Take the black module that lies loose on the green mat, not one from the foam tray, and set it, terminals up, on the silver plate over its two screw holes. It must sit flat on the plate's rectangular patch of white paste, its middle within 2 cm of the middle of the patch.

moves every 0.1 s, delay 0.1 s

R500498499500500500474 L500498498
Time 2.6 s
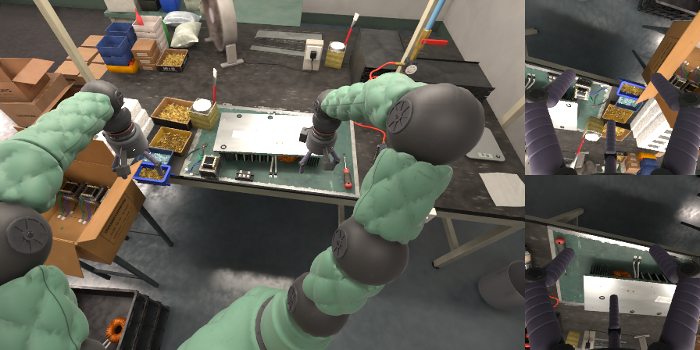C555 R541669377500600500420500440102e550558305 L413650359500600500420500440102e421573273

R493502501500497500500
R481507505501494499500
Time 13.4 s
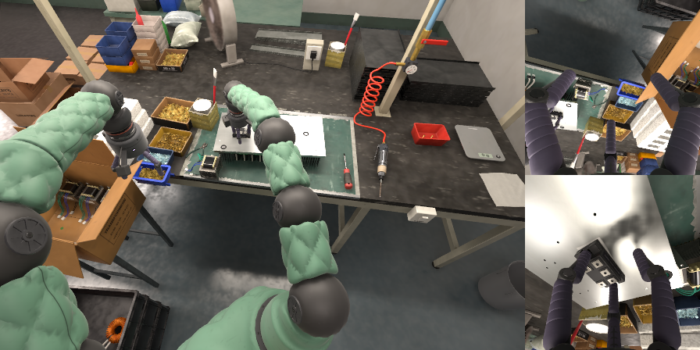C556 R474703443501599512493513401072e506618357 L413650358500600500420500440102e422573272

R500498498
hold
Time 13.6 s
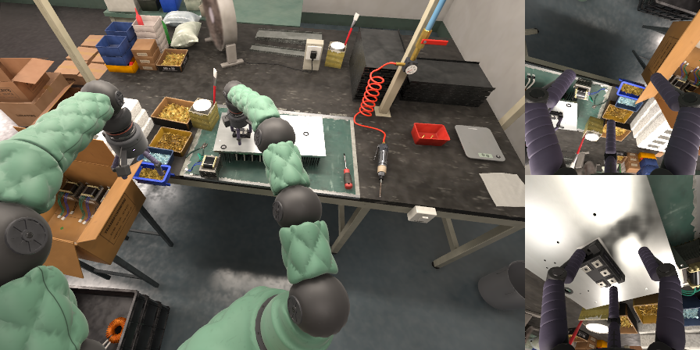C556 R474703444501599512493512401079e506618357 L413650358500600500420500440102e422573272

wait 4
R500498497
hold
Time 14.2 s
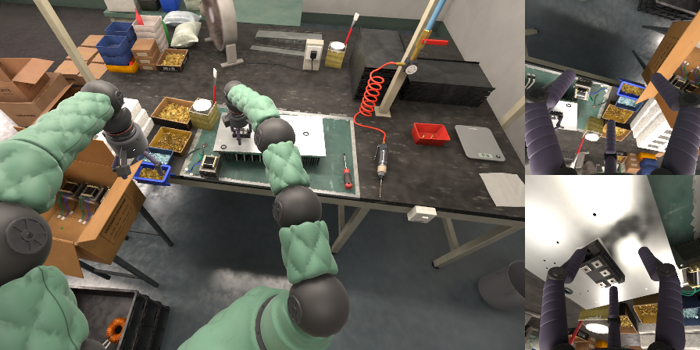C556 R474703443501599512493512401079e506618357 L413650358500600500420500440102e422573272

hold
hold
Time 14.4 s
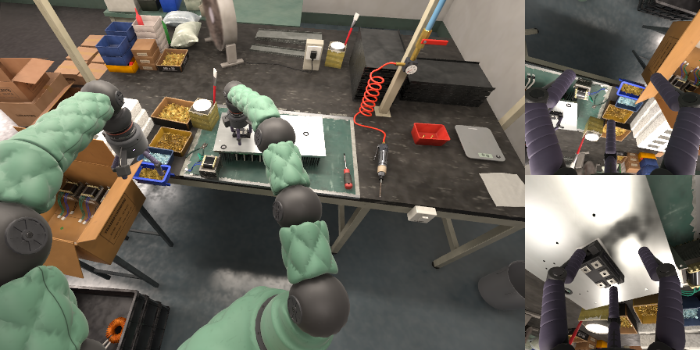C556 R474704443501599512493512401079e506618357 L413650358500600500420500440102e422573272

R500483498
R500467497
R502449492
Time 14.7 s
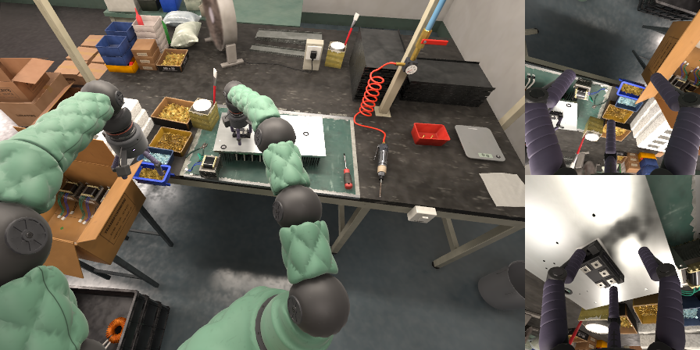C556 R474702443501599512493512401079e506616357 L413650358500600500420500440102e422573272

R504443483
R507444473
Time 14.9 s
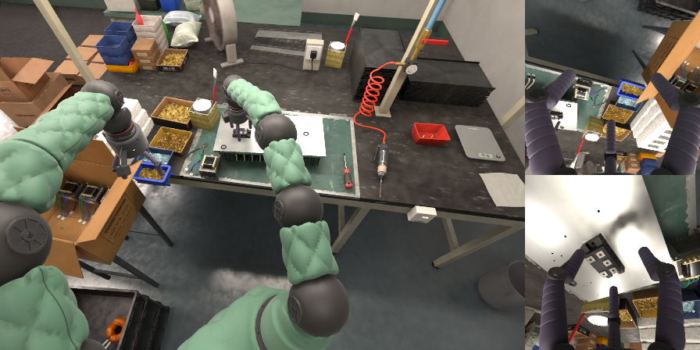C556 R475693442501599512493513401079e508608355 L413650358500600500420500440102e422573272

R510451466
R510461465
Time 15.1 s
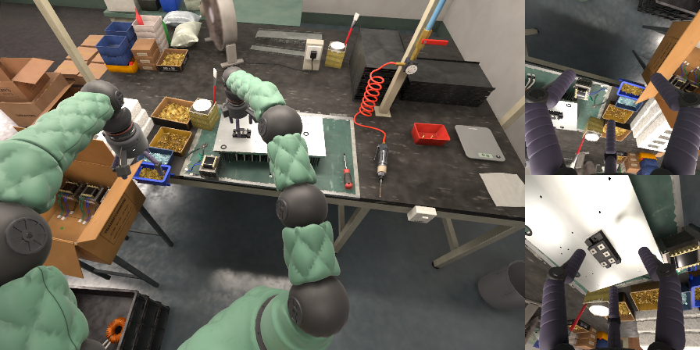C556 R476684438501599513493513401079e511598351 L413650358500600500420500440102e422573272

R509471469
R505482479
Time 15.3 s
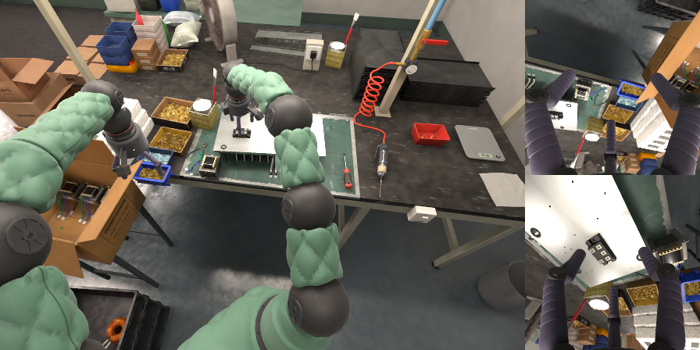C556 R478678432501599513493513401078e514590347 L413650359500600500420500440102e422573272

hold
hold
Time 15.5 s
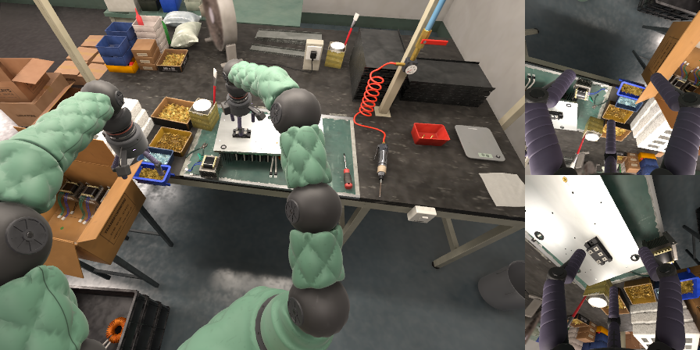C555 R478675429501599513493513401078e515588346 L413650359500600500420500440102e422573273

hold
hold
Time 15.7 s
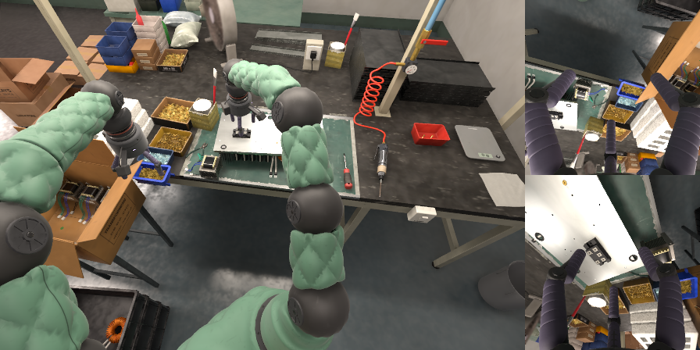C556 R478675429501599512493512401078e516588346 L413650359500600500420500440102e422573272

hold
hold
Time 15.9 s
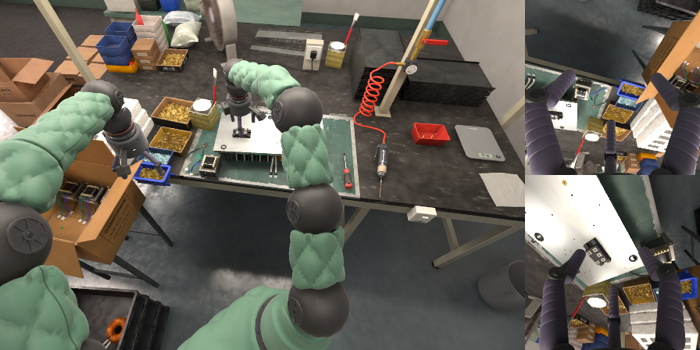C556 R478675429501599512493512401079e516588346 L413650359500600500420500440102e422573272

R500498498
hold
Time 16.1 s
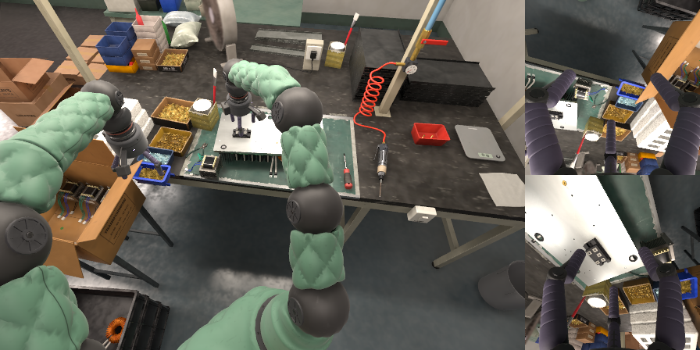C556 R478675429501599512493512401079e516588346 L413650359500600500420500440102e422573272

hold
hold
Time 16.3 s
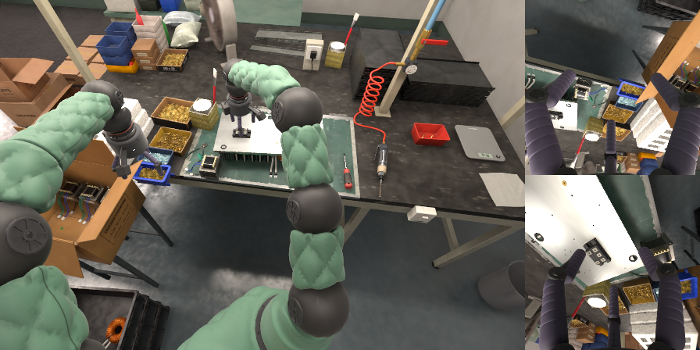C556 R479675429501599512493512401079e516588346 L413650359500600500420500440102e422573272

hold
hold
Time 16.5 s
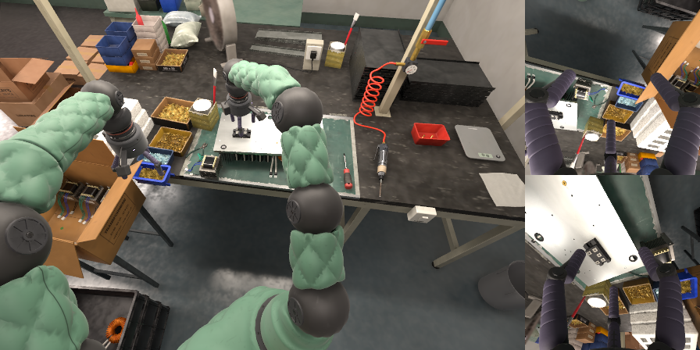C556 R479675429501599512493512401079e516588346 L413650359500600500420500440102e422573272

done
